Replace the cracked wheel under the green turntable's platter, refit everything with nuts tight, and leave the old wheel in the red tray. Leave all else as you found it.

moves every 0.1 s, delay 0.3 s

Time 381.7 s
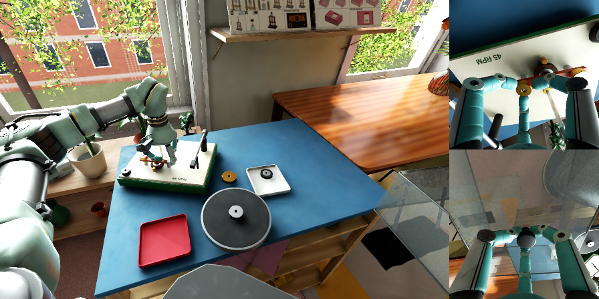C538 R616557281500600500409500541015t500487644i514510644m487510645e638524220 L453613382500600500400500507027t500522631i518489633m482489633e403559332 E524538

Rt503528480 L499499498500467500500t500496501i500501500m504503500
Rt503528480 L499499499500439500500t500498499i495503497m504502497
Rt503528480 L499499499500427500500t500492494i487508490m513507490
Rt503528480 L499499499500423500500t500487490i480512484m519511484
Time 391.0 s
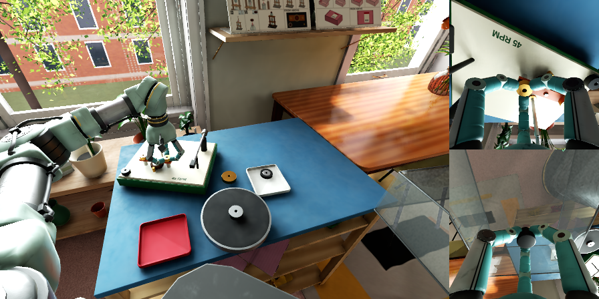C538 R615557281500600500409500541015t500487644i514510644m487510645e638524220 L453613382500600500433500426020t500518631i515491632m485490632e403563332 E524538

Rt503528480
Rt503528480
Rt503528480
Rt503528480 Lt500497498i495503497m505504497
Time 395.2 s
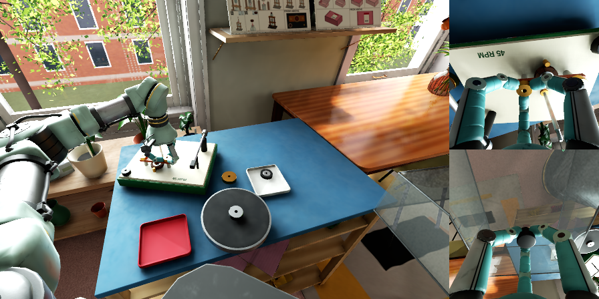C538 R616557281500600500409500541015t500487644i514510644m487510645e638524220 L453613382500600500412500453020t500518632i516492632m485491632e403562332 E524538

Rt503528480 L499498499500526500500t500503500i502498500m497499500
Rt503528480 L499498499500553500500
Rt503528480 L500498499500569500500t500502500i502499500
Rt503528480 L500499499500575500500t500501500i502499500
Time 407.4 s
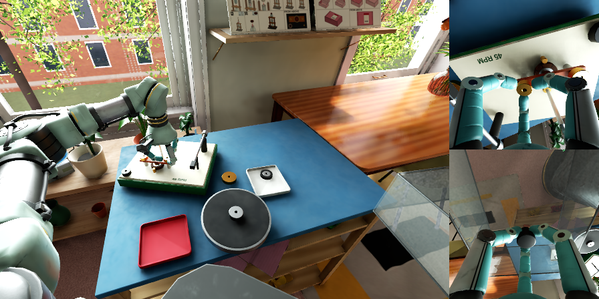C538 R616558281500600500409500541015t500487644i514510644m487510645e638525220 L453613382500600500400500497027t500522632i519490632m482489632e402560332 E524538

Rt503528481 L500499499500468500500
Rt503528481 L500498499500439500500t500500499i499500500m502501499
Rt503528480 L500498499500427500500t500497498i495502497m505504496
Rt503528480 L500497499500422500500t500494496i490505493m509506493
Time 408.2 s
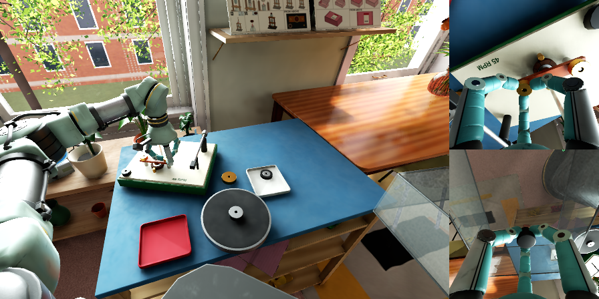C538 R616558281500600500409500541015t500487644i514510644m487510645e638525220 L453613382500600500402500482020t500518632i516491632m485491632e403561332 E524538

Rt503528480
Rt503528481
Rt503528481
Rt503528480 L500497498501499500500
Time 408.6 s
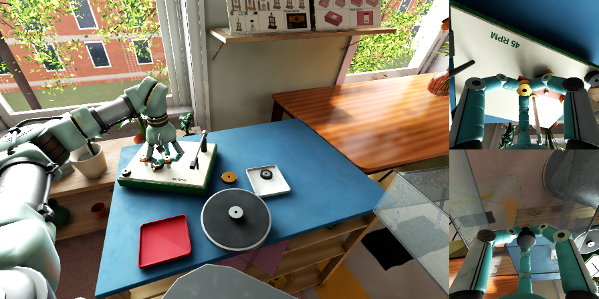C538 R615558281500600500409500541015t500487644i514510644m487510645e638525219 L453613382500600500431500428020t500518632i516491632m485490632e403563332 E524538

Rt503528480
Rt503528480
Rt503528481
Rt503528481
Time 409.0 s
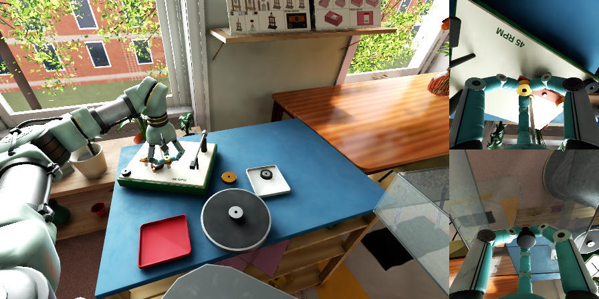C538 R615558281500600500409500541015t500487644i514510644m487510645e638525219 L453613382500600500437500422020t500518632i515491632m485490632e403564332 E524538

Rt503528480 Lt500497498i496503497m505504497
Rt503528480 L499497498500502500500t500499500i499500500m501500500
Rt503528480 L499497499500515500500t500502500i501499500m499499500
Rt503528480 L499498499500536500500t500503500i502499500m498499500
Rt503528481 L500499499500557500500i502499499m498499499
Rt503528481 L500499499500570500500
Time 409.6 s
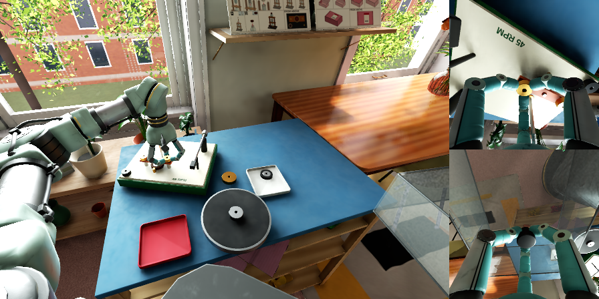C538 R615558281500600500409500541015t500487644i514510644m487510645e638525219 L453613381500600500437500422021t500518632i516491632m484490633e403564332 E524538

Rt503528480 L499500499500575500500t500501500
Rt503528480 L499500499500577500500i501500500m499500500
Rt503528480 L499500499500578500500t500501500
Rt503528480 L500499499500579500500
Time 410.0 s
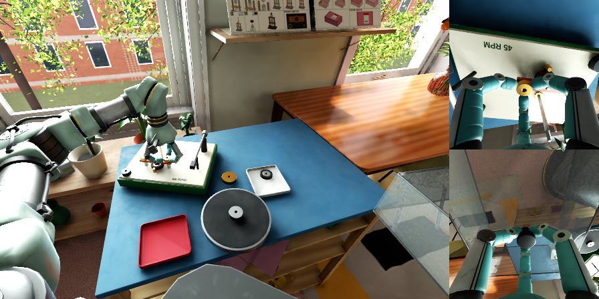C538 R616558281500600500409500541015t500487644i514510644m487510645e638525220 L453613382500600500409500458027t500521632i518489632m482489632e403562332 E524538

Rt503528480 L500499499500554500500t500495501i497502501m504503501
Rt503528480 L500499499500511500500
Rt503528480 L499499499500467500500i496502500m504503500
Rt503528480 L499498498500439500500t500500499i499500500m501501499
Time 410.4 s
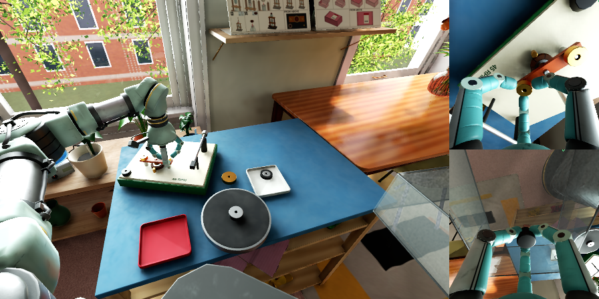C538 R616558281500600500409500541015t500487644i514510644m487510645e638525220 L453613382500600500407500537028t500522632i519489632m481489632e402559332 E524538

Rt503528480 L499498498500427500500t500497497i496503497m505503496
Rt503528480 L500497499500423500500t500494496i492505495m509506494
Rt503528480 L500497499500421500500t500492495i489507492m512507492e504508502
Rt503528480 L500497499500420500500i490506494
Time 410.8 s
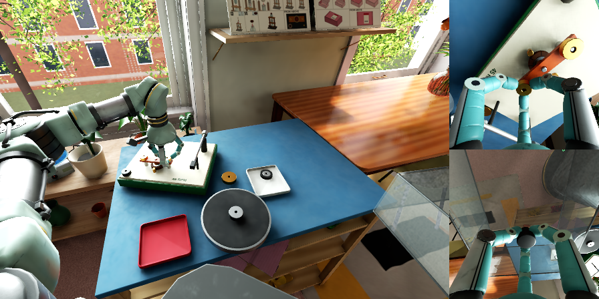C538 R616558281500600500409500541015t500487644i514510644m487510645e638525220 L453613382500600500405500531022t500519633i517490633m484490634e402559332 E524538

Rt503528480 L499498499500433500500i491506494m510506493
Rt503528480 L499499499500455500500
Rt503528480 L499499499
Rt503528480
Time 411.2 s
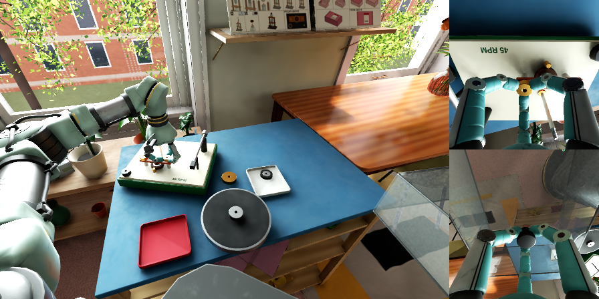C538 R616558281500600500409500541015t500487644i514510644m487510645e638525220 L453613382500600500412500453020t500518632i515491632m485491632e403562332 E524538

Rt503528480 Lt500495498i494504496m507505496
Rt503528480
Rt503528480
Rt503528480 L500496499t500495497
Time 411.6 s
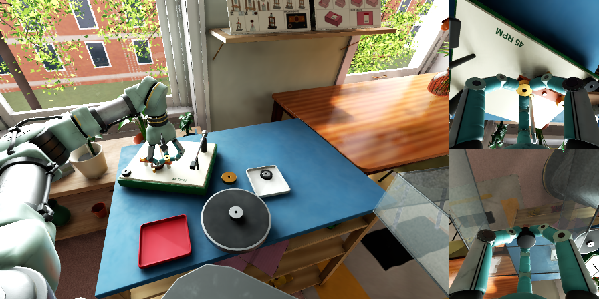C538 R616558281500600500409500541015t500487644i514510644m487510645e638525220 L453613382500600500436500423020t500518632i515491632m485491632e403563332 E524538

Rt503528480 L500491498
Rt503528480 L499481499
Rt503528480 L499467499
Rt503528480 L493453504
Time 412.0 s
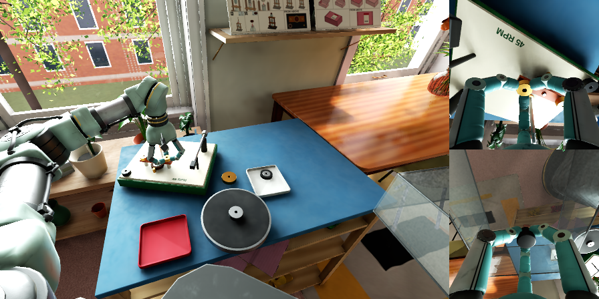C538 R616558281500600500409500541015t500487644i514510644m487510645e638525220 L453613382500600500437500423020t500518633i515491632m485491633e403563332 E524538

Rt503528480 L485443511
Rt503528480 L472446521
Rt503528480 L458459531500499500500
Rt503528480 L448476539
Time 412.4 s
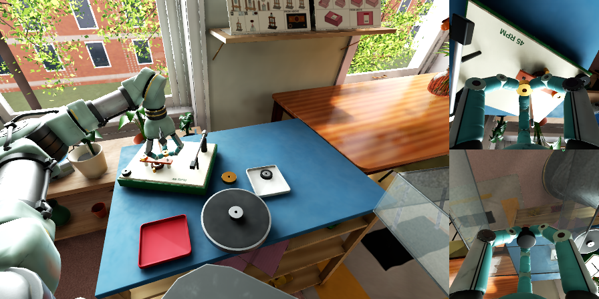C538 R616558281500600500409500541015t500487644i514510644m487510645e638525220 L452605382500600500436500423020t500518632i515491632m485491633e403559333 E524538

Rt503528480 L442490544
Rt503528480 L443506544i494505496m507505495
Rt503528480 L448525539t500494496i493506494m508506494
Rt503528480 L459544530t500493496i492506494m509507494
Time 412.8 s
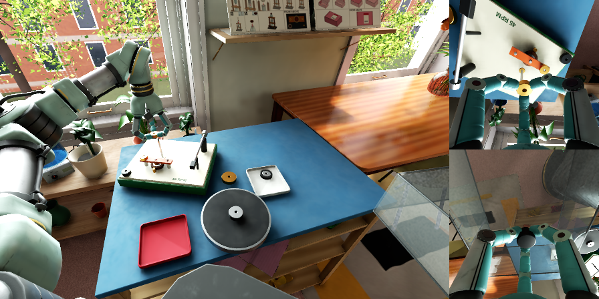C538 R616558281500600500409500541015t500487644i514510644m487510645e638525220 L440591392500600499437500422020t500518632i515491632m485491633e405549334 E524538

Rt503528480 L473560519i491506493m510507493
Rt503528480 L485566509t500492496i491506494
Rt503528480 L494564503
Rt503528480 L498552500501499500500
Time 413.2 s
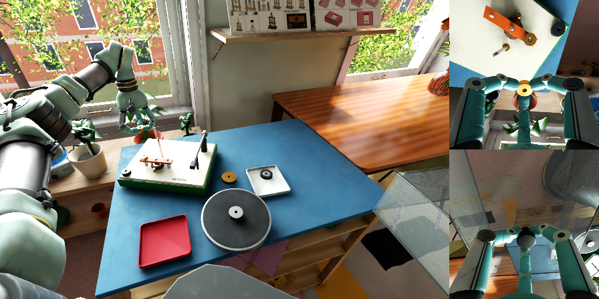C538 R616558281500600500409500541015t500487644i514510644m487510645e638525220 L425599404500600499437499422020t500518632i516491632m485491632e410552336 E524538

Rt503528480 L499536498
Rt503528480 L500522498t500493496i493505495m508506495
Rt503528480 Lt500495497i494504496m506505496
Rt503528480 Lt500497498i497502498m503502498
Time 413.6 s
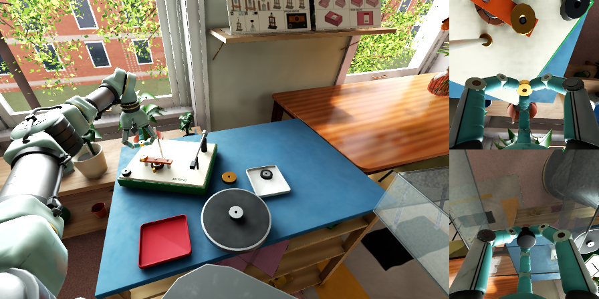C538 R616558281500600500409500541015t500487644i514510644m487510645e638525219 L423616406500600499437499422020t500518632i516491632m485491632e410560336 E524538

Rt503528480 Lt500499500i499500500m501500500
Rt503528480 Lt500501500i501499500m499499500
Rt503528480 Lt500503500i502499500m498499500
Rt503528480 Lt500504499i503499499m497499499
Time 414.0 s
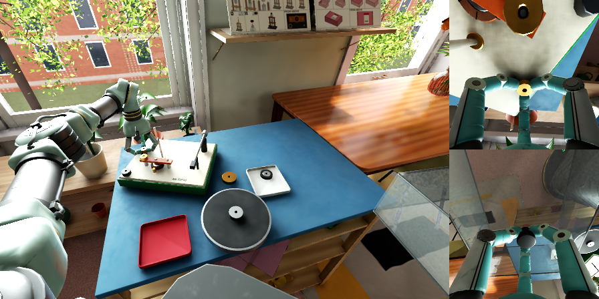C538 R616558281500600500409500541015t500487644i514510644m487510645e638525220 L423622406500600500438500422021t500519632i516491632m484491632e410563336 E524538

Rt503528480 Lt500505500i504498500m496498500
Rt503528480 Lt500503500
Rt503528480
Rt503528480
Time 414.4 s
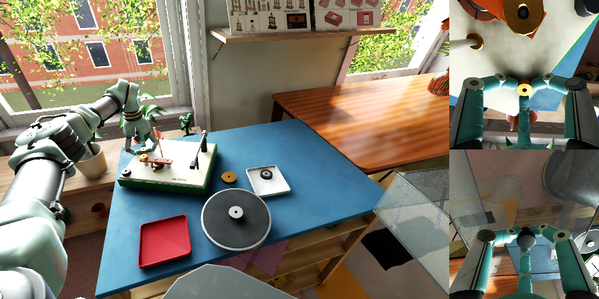C538 R616558281500600500409500541015t500487644i514510644m487510645e638525220 L423622406500600500438500422026t500522632i518490632m482490633e410563336 E524538

Rt503528480 L500492499500501500500i501499500m499499500
Rt503528480 L500481498500503500500
Rt503528480 L501470496501513500500
Rt503528480 L502462492501529500500
Rt503528480 L504462488500545500500
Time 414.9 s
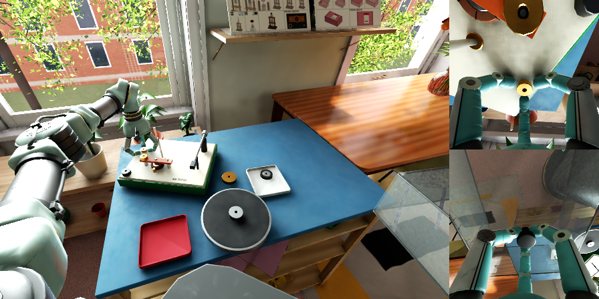C538 R616558281500600500409500541015t500487644i514510644m487510645e638525220 L423621406500600500437500422033t500525632i521488632m479488633e410562336 E524538

Rt503528480 L505469485500557500500
Rt503528480 L506477483500564500500
Rt503528480 L507483483500567500500
Rt503528480 L507485483500568500500
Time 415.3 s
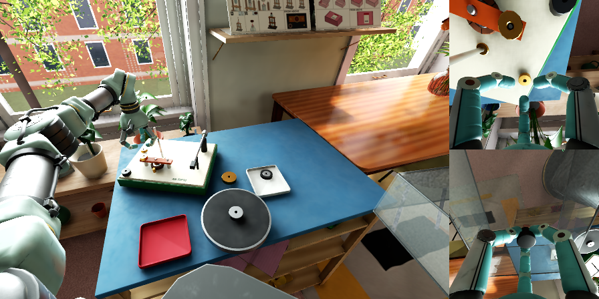C538 R616558281500600500409500541015t500487644i514510644m487510645e638525220 L424611404500600500417500444034t500525632i521488632m478487633e406557335 E524538

Rt503528480 L506486483500569500500
Rt503528480 L506486482500569500500
Rt503528480 L506486482500569500500
Rt503528480 L506487482500569500500
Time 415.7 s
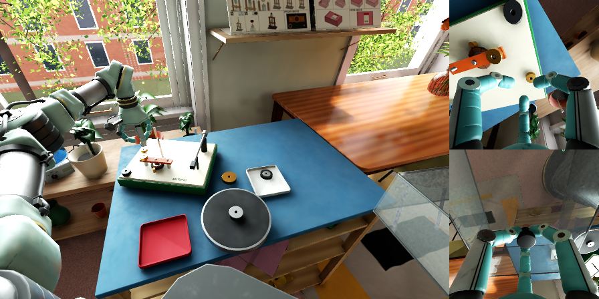C538 R616558281500600500409500541015t500487644i514510644m487510645e638525220 L426606400500600500400500501034t500525632i522488632m478487633e403554332 E524538

Rt503528480 L506487483500569500500
Rt503528480 L506486483500569500500
Rt503528480 L506486483500569500500
Rt503528480 L506486483500569500500
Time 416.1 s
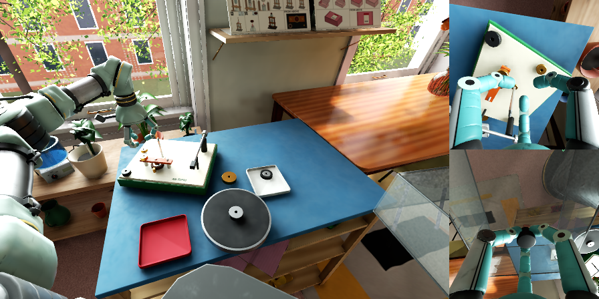C538 R616558281500600500409500541015t500487644i514510644m487510645e638525220 L427603395500600500425500566034t500525632i522488632m478487633e399551330 E524538

Rt503528480 L507487483500569500500
Rt503528480 L506497483500565500500
Rt503528480 L506514485500560500500
Rt503528480 L504528488500547500500
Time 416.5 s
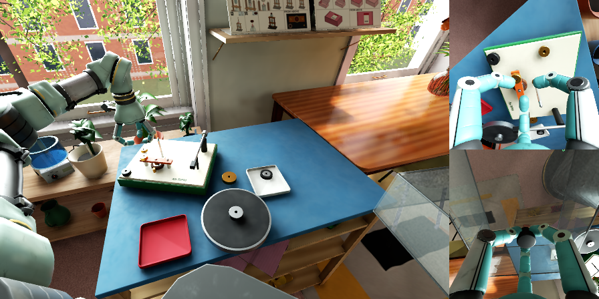C538 R616558281500600500409500541015t500487644i514510644m487510645e638525220 L429599390500600500488500599034t500525632i522488632m478487633e397548327 E524538

Rt503528480 L503533492500531500500
Rt503528480 L501527495
Rt503528480 L500517497
Rt503528480
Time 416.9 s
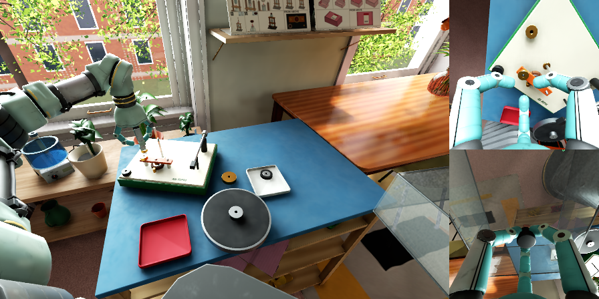C538 R616558281500600500409500541015t500487644i514510644m487510645e638525220 L431601386500600500550500587034t500525632i522488632m478487633e394548326 E524538

Rt503528480
Rt503528480
Rt503528480
Rt503528480
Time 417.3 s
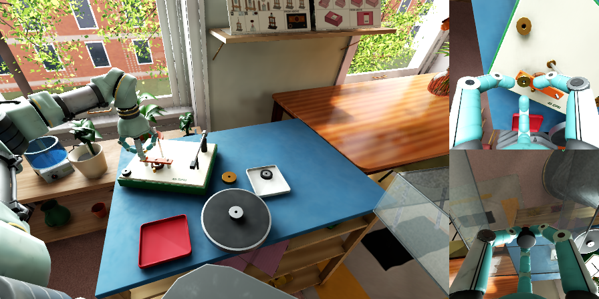C538 R616558281500600500409500541015t500487644i514510644m487510645e638525220 L432608385500600500561500579034t500525632i522488632m478487633e393550325 E524538

Rt503528480 L500502499
Rt503528480 L499508499
Rt503528480 L499512499
Rt503528480 L499514499
Rt503528480 L500511499
Rt503528480 L500507499
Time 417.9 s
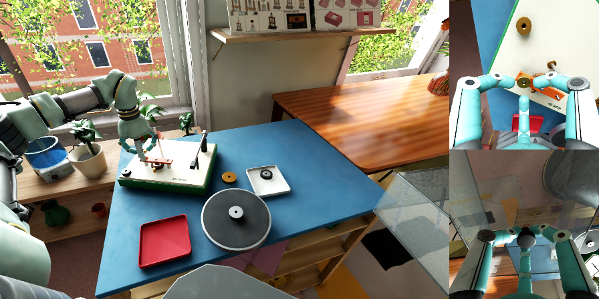C538 R616558281500600500409500541015t500487644i514510644m487510645e638525220 L431610385500600500561500579034t500525632i522488632m478487633e393551325 E524538

Rt503528480
Rt503528480 L500500499
Rt503528480 Lt500495500i496502500m504503500
Rt503528480m546476447
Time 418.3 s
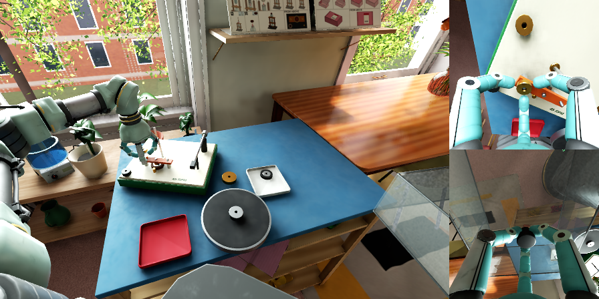C538 R616558281500600500409500541015t500487644i514510644m487510645e638525220 L431613385500600500561500579034t500525632i522488632m478487633e393552325 E524538

Rt503528480 Lt500496500i496502500m505503500
Rt503528480 L500499499t500497500i496503500m505502500
Rt503528480 Lt500497500i496503500m505502500
Rt503528480 Lt500497500i501500500m500500499
